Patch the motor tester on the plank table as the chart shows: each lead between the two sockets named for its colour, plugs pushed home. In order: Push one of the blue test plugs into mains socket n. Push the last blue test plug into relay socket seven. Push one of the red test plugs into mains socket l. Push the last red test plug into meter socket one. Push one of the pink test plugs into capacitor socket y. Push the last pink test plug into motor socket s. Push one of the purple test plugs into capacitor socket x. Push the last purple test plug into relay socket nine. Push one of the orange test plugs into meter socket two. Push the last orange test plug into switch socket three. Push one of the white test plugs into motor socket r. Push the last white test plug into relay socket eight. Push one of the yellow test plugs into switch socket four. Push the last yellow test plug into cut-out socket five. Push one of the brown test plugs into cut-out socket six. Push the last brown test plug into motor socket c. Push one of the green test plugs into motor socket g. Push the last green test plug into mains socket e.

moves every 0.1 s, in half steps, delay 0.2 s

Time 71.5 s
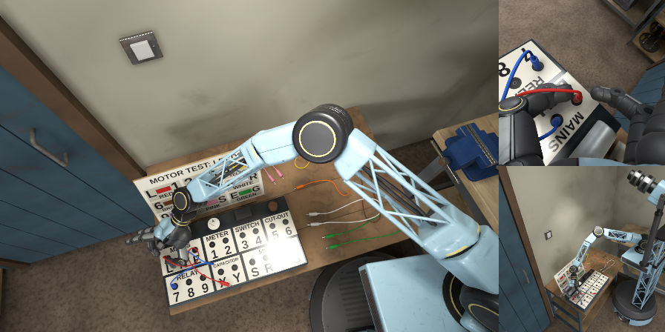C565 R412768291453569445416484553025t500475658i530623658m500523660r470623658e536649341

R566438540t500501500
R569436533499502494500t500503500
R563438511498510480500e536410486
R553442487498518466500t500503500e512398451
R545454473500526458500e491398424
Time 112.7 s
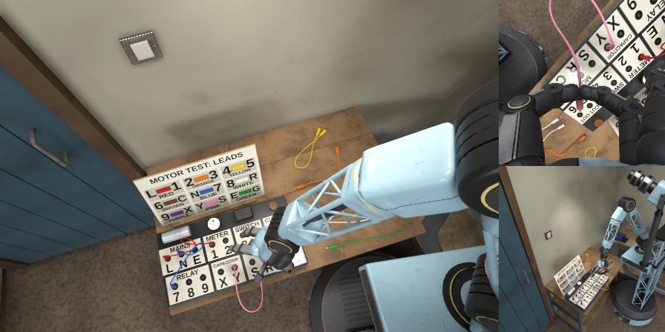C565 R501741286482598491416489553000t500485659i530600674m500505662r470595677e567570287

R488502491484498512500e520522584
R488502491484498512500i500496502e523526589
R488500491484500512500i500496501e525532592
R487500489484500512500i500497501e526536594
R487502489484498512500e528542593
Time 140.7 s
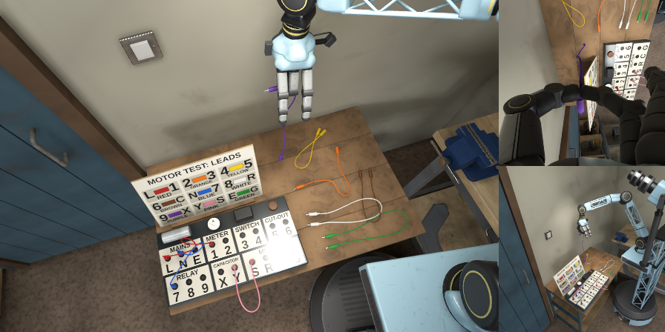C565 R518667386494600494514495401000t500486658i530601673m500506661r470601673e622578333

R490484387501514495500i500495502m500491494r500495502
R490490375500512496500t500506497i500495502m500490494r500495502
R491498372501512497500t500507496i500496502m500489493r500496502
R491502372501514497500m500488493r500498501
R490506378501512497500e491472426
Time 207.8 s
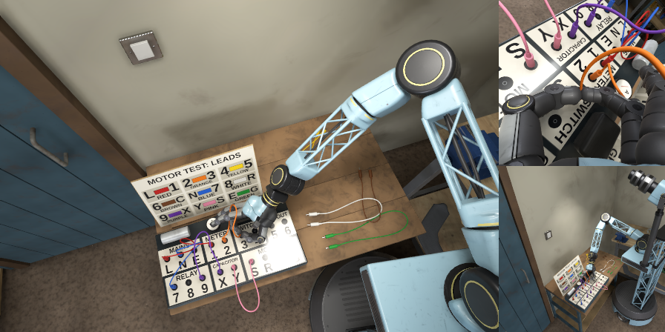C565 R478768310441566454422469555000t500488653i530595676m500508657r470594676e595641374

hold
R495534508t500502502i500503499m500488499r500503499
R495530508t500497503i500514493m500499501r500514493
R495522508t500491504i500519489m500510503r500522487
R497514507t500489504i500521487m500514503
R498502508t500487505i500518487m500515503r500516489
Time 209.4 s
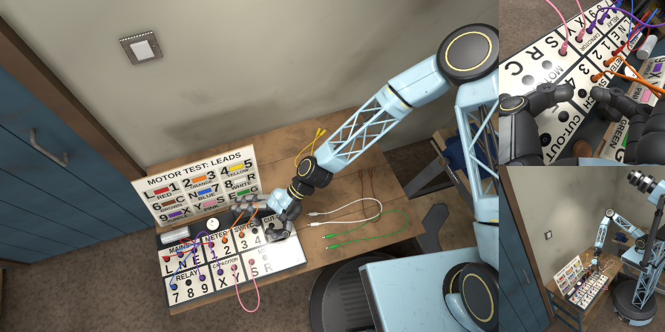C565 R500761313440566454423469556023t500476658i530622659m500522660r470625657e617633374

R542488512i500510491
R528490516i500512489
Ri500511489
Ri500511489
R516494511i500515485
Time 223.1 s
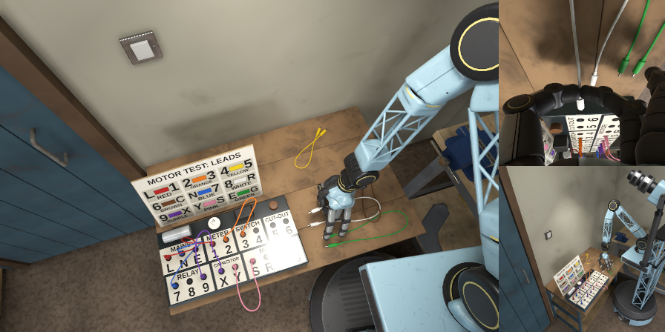C565 R554775334475596486525492404000t500486658i530602673m500506661r470602673e600596350

hold
Re507502503
hold
Re505502501
hold
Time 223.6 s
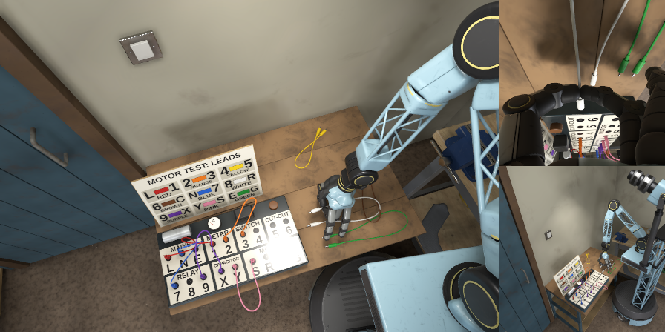C565 R554775334475596486525492404000t500486658i530603673m500506661r470603672e601597351

hold
Re504502502
hold
hold
hold
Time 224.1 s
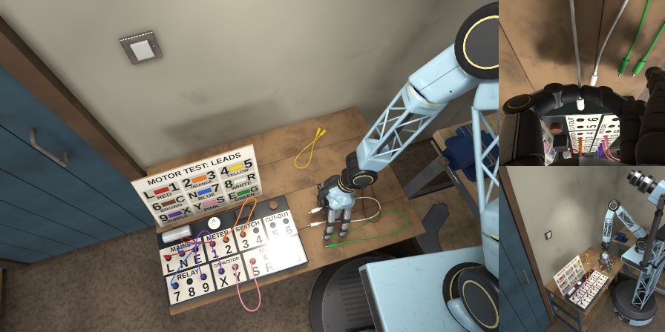C565 R554775334475596486525492404000t500486658i530603673m500506661r470603672e602597351

Re504502502
hold
hold
hold
Re504500502
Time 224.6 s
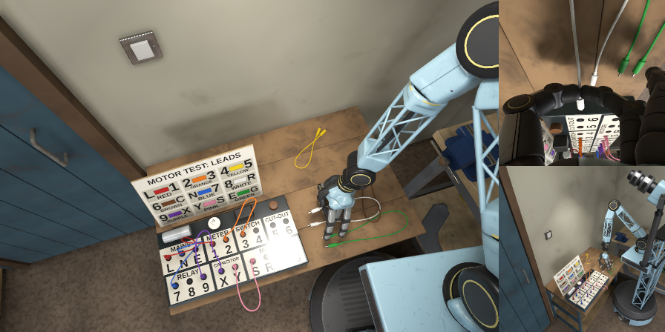C565 R554775334475596486525492404000t500486658i530603673m500506661r470603672e603597351

R503494501
R504482500
R510464501
R515438502e563454469
R520420502m500494496e582444458
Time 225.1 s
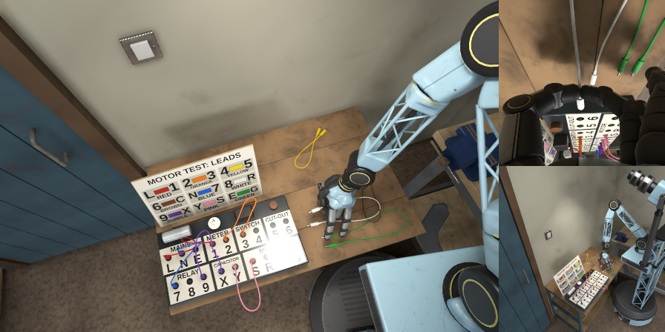C565 R555773334475596486525492404000t500486658i530603673m500506661r470603672e605596351

R520412502r500499500e594442451
R520418502t500504498i500498501m500493496r500498501e591452453
R517426501t500505498i500497501m500492495r500496502e587464455
R516428504t500505497i500496502m500491494r500495503e582466453
R516428504t500506497i500495502m500490494r500495503e575468450
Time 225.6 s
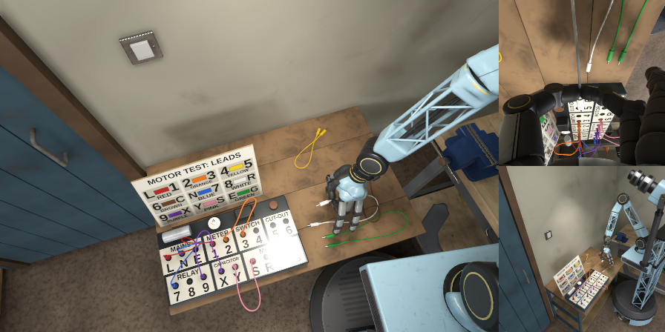C565 R559754335475596486525493403000t500486658i530602673m500506661r470602672e625582339

R516430504i500495502m500489493r500496502e569470447
R515430502r500497501e565474445
R515432502e558476444
R515434502e550476444
R515436502e545478443
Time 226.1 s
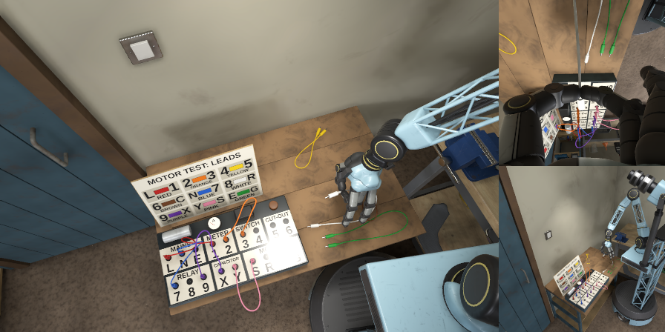C565 R564734336475596486525493404000t500486658i530596676m500506661r470596676e643572324

R514436503e541480443
R514440503e536484443
R514442503e531486447
R514442503e528486446
R515442505e525488448
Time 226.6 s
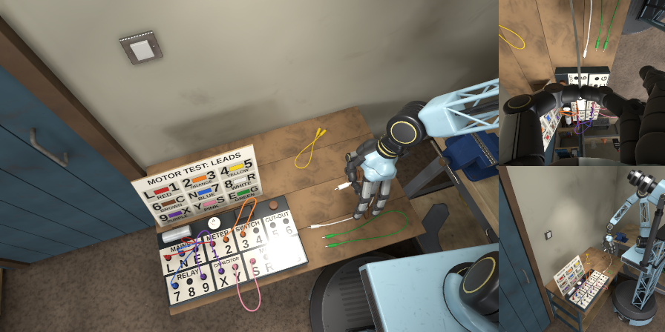C565 R568716336475596486525493404000t500486658i530595676m500506661r470595676e654565306

R512442504e528492453
R512442504e544502464
R514442503e561514477
R516442504e570524488
R516432504e585534498
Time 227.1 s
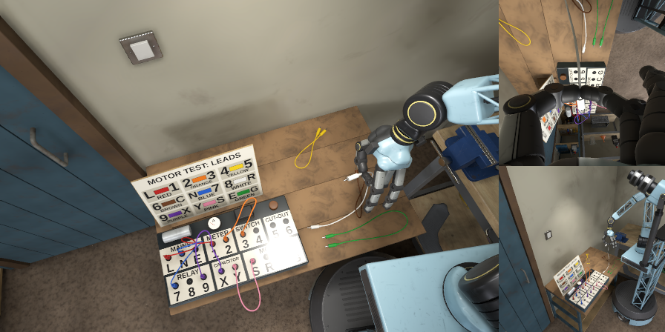C565 R571700337475596486525493404000t500486658i530595676m500506661r470595676e662562292

R517416506e589538493
R523402507
R525392506
R524386504e545516466
R522396506e529510471
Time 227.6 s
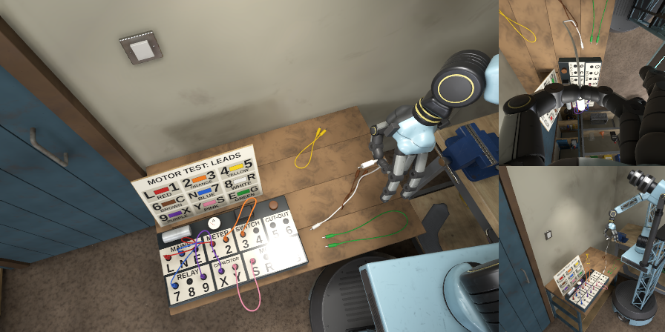C565 R576680337474596486525493404000t500486658i530595676m500506661r470595676e682570287

R516414504e519508481
R508436505e511506491
R505452504e502502496
R502460503
R501460502
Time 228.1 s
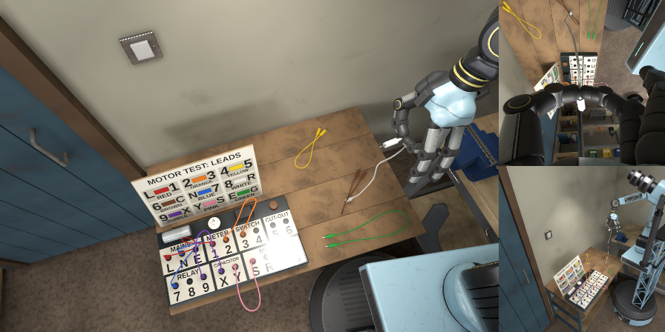C565 R581655338474596486525493404000t500486658i530595676m500506661r470595676e691572279

R500456500
R500448500e494496494
R498440501e490492492
R500434500e492494495
R500430500e492496498
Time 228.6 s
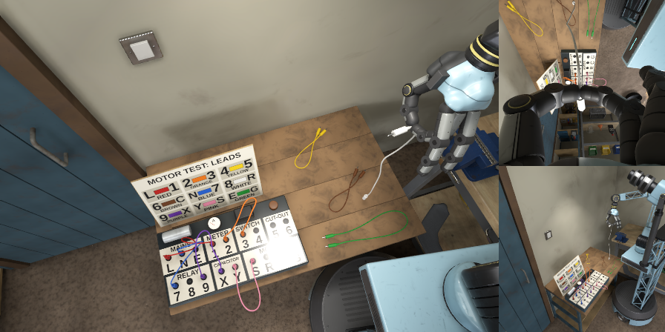C565 R581642338474596486525493404000t500486658i530595676m500506661r470595676e691573278

R500430500e490494499
R497432499e488492500
R500432500e486492499
R500434500e484492500
R500438500e485492502
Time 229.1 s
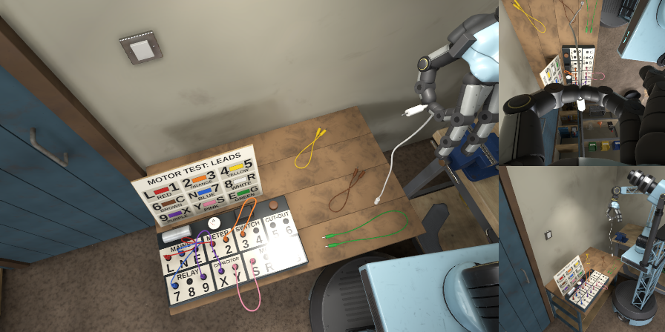C565 R581624338474596486525493403000t500486658i530595676m500506661r470595676e689571277

R500454500e487494501
R500470500
R500486500
R500496500
hold
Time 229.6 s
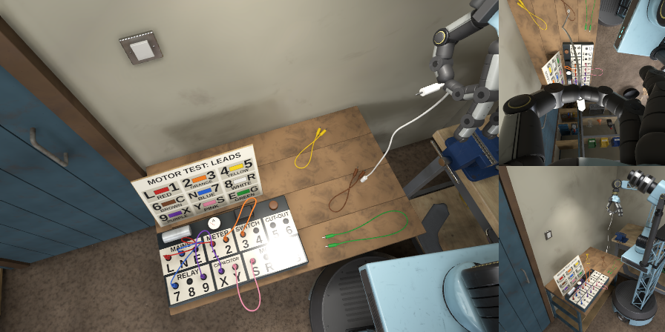C565 R581609338475596486525493403000t500486658i530595676m500506661r470595676e686569277

hold
hold
hold
hold
hold
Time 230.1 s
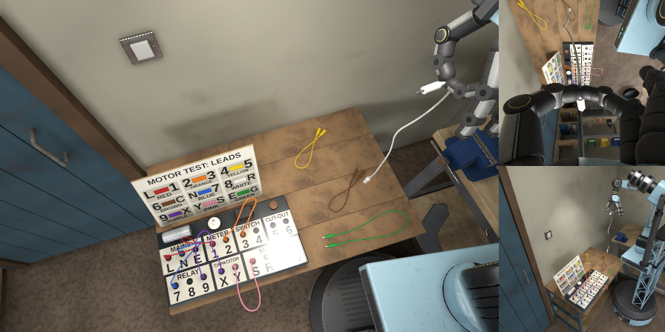C565 R581609338475596486525493404000t500486658i530595676m500506661r470595676e686569277

hold
hold
hold
hold
hold
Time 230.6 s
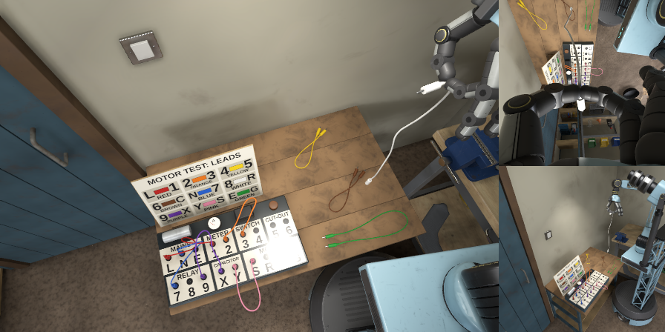C565 R581609338475596486525493404000t500486658i530595676m500506661r470595676e686569277

hold
hold
hold
hold
hold
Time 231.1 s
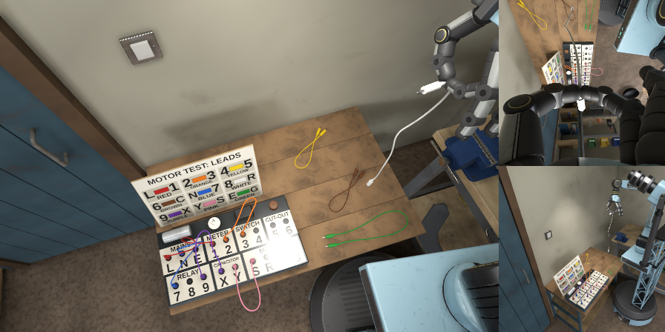C565 R581609338475596486525493404000t500486658i530595676m500506661r470595676e686569277

hold
hold
hold
hold
hold
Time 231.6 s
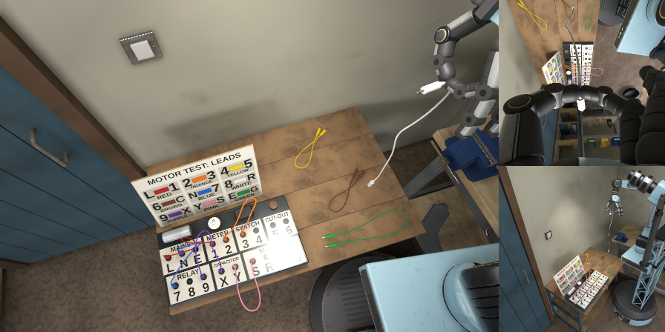C565 R581609338475596486525493404000t500486658i530595676m500506661r470595676e686569277

hold
hold
hold
hold
hold
